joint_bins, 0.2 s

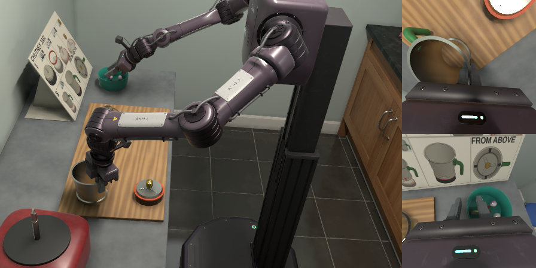R joints 17 50 -40 75 -8 -29 -120, 614 -420 103, 71 -17 -69, -10 -98 14, 34. L joints 54 38 -71 63 -66 -18 145, 552 254 87, 8 -9 -99, -64 75 -12, 4. Torso joints 884. Base. Camera 364 1357 1148, -7 -80 -60, -99 1 10

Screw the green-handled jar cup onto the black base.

128 128 128 129 128 128 128 78 133 136 135 145 113 125 139 0 128 128 128 128
